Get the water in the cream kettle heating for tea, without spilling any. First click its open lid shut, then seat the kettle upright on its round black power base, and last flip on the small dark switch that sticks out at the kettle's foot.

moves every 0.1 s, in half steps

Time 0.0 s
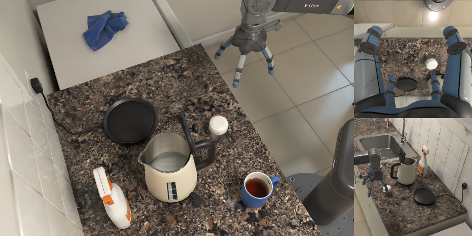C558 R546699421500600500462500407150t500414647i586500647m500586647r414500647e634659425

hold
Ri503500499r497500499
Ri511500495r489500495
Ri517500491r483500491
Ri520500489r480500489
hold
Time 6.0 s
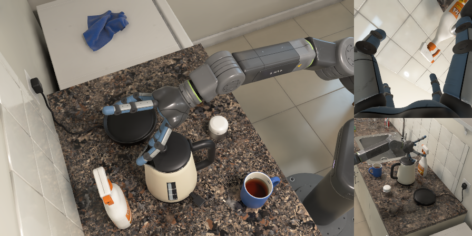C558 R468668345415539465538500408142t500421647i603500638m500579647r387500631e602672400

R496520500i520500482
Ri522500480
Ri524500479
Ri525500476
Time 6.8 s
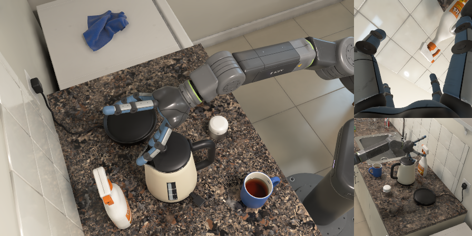C558 R468668345415538465538500408142t500421647i604500638m500579647r387500630e602672400

R535480507501494497500
R555476513504488494500i527501471
R574486519507478487500i524501470
R588496519510470484500i517500475
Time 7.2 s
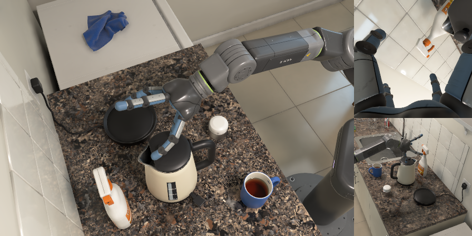C558 R477665347419543460545501411143t500421647i624501619m500579647r387500630e606669405

R590502520511464481500i501500499
R588514519513462480500i494499507
R572536515510470484500i491499510
R555558511505480488500
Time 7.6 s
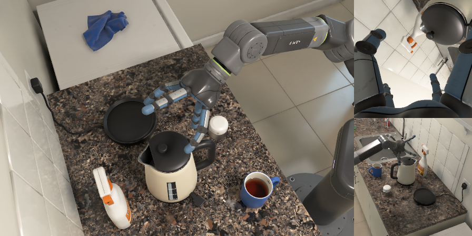C558 R491669350433553449561501421143t500421647i619500625m500579647r387500630e611670414

R531580505i494500506
R514586502501496497500
R504578500
R503558501500498500500
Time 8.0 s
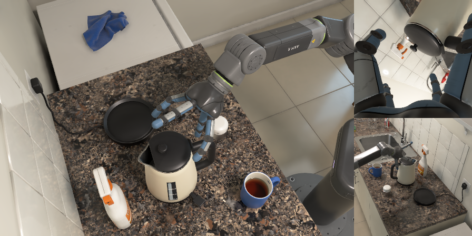C558 R494682350435555447563500422143t500421647i614500629m500579647r387500630e614673422

R501532502
R500516500
hold
hold
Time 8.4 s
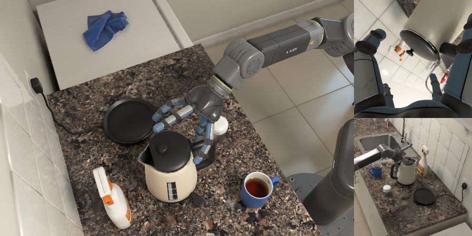C558 R494685350435554447564500423143t500421647i614500629m500579647r387500630e614675424

hold
R496514497
R493530495
R488552490
R488560488
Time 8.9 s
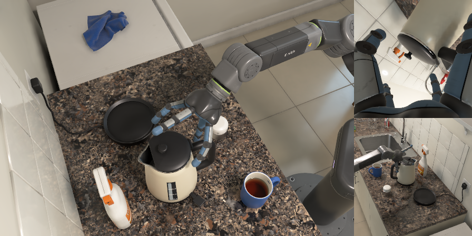C558 R493689349435554447563500423143t500421647i614500629m500579647r387500630e613676424

R488562488
R491558491
R494548492e492518506
R496540497e495516507
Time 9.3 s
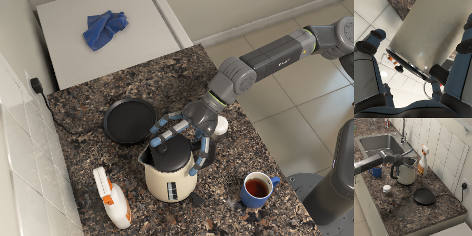C558 R491699348435554447563500423143t500421647i614500629m500579647r387500630e611679425

R497526499e496512504
Re499504503
hold
hold
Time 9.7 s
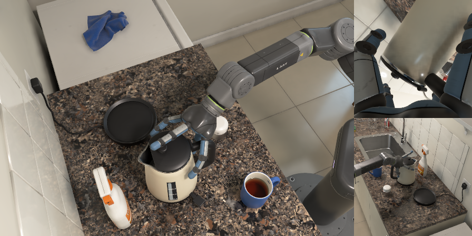C558 R491702348435554447563500423143t500421647i614500629m500579647r387500630e611680425

hold
R500500500t500505500m500494500r499500499
Rt500511500m500489500
Rt500511500m500488500
Rt500508500m500488500
Rt500505500m500488500
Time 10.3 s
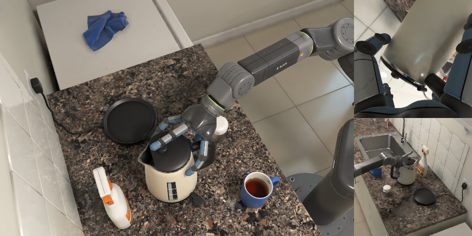C558 R491702348435554447563500423119t500432647i614500629m500567647r387500631e611680425

Rt500504500m500495500
Rt500507501i498500502m500480500r500500499
R500500500t500523501i495500504m500459495r502500502
Rt500536497i494500505m500443486r505500504
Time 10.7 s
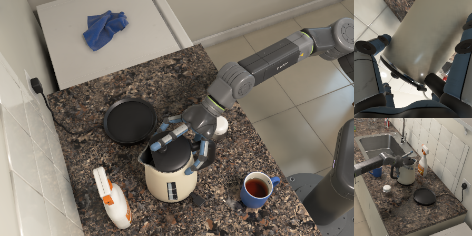C558 R491702347435554447563500423115t500433647i613500631m500564647r389500633e611680425

Ri494500505r506500505
Rt500541493i494500505m500442482r507500505
Ri494500505r506500505
Ri493500505
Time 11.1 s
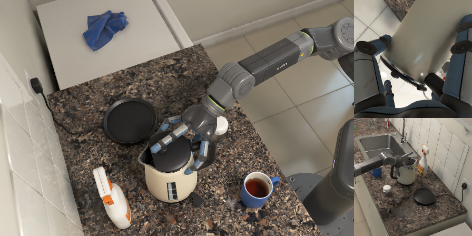C558 R491702347435554447563500423113t500434647i607500636m500563647r396500638e611680425

Rr504500503
Rr502500501
hold
Ri502500499
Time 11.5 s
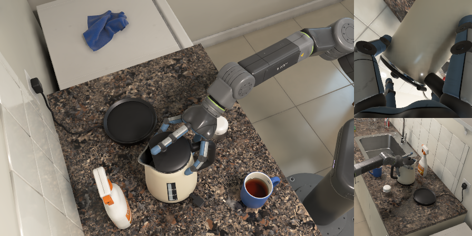C558 R491702347435555447564500423113t500434647i606500636m499563647r402500642e611680425

Ri503500498
Ri503500497
hold
Ri499500501
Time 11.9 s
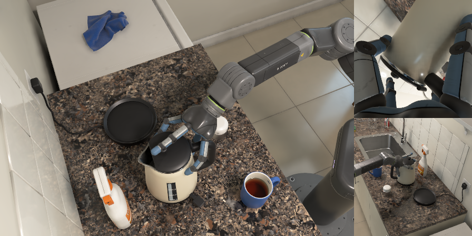C558 R491702347435554447564500423113t500434647i607501635m500563647r403500643e611680425

hold
hold
hold
Rr499500500
hold
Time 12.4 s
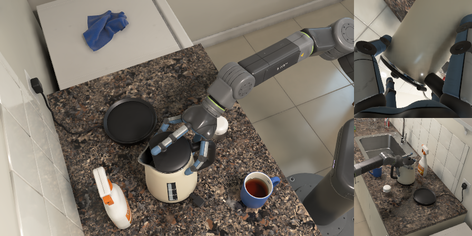C558 R491702347435554447564500423113t500434647i608501635m500563647r404500643e611680425

hold
R499492503
R499482503
R499470503
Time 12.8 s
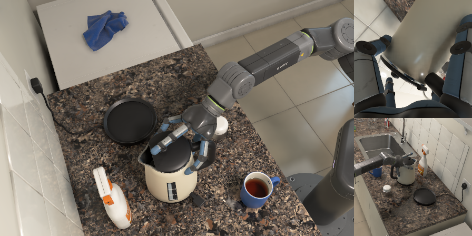C558 R491702347435555447563500423113t500434647i608501635m501563647r403500642e611680425

R498458501
R500454500
R502460499
R504468500
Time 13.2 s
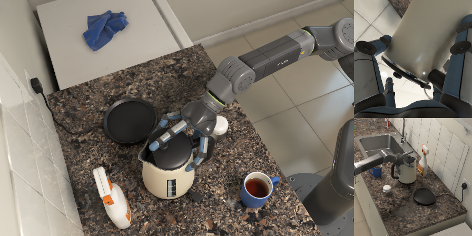C558 R491697347435555447563500423112t500434647i608501635m509563646r403500642e611679424

hold
hold
hold
hold
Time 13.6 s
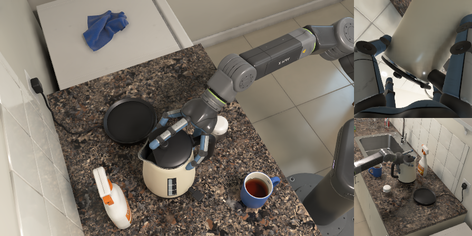C558 R491695348435555447563500423112t500434647i608501635m509563646r403500642e611678423

hold
R495482512
R487470522500502500500
R474462542500508500500
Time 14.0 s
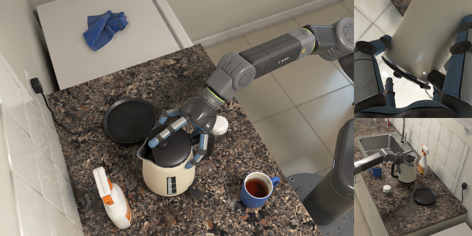C558 R490693349435554447563500423112t500434647i608501635m509563646r403500642e610678423

R463466556500514500500
R450478574498522501500
R441490587497530499500
R437498594497534499500
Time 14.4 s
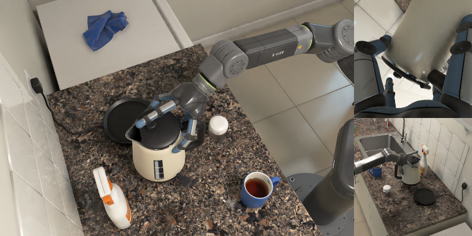C558 R482690360430554453555499416112t500434647i608501635m509563646r403500642e609678421

R435500595497536499500
R435500595497536499500
R436500596497536499500
R435500595497536499500
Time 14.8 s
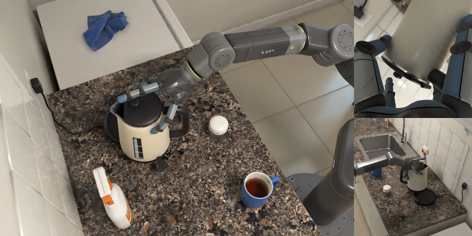C558 R471691376422554468537497407112t500434647i608501635m509563646r403500642e606679417

R436500592497536499500
R441500587497534499500
R447498578497532499500
R459496561497526499500
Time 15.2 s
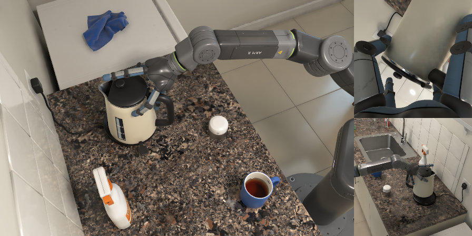C558 R460692391418555482518495402112t500434647i608501635m509563646r403500642e600682410

R470496544498518501500
R486496525498510501500
hold
R500492504500502500500
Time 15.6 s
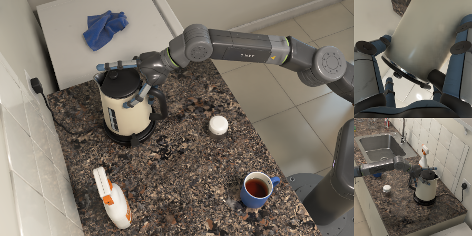C558 R456693397417554489510494401112t500434647i608501635m510563646r403500642e596685404

hold
hold
R503494501
R502500499
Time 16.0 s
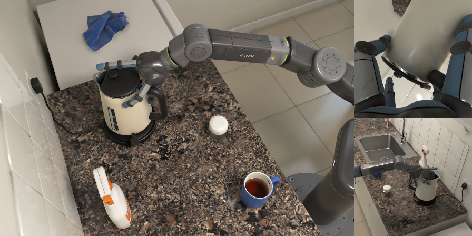C558 R456692398417554489509494401112t500434647i608501635m510563646r403500642e596685404

R500508500
R501516502
R501518502
R503516501
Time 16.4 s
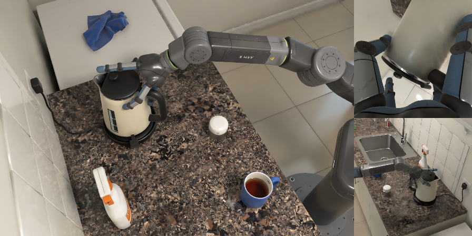C558 R456695398417554489509494401112t500434647i608501635m510563646r403500642e596686405

R502514499
R502510499
hold
hold
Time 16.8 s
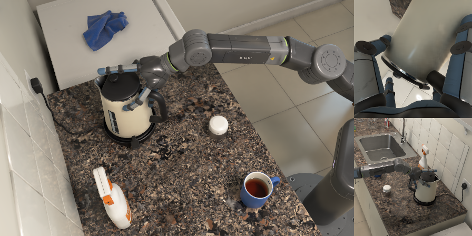C558 R456697398417554489510494401113t500434647i608501635m508563646r403500642e597686407

hold
R500508500t500531497m496454491
Rt500511500m499484500
Rt500499500m501500500
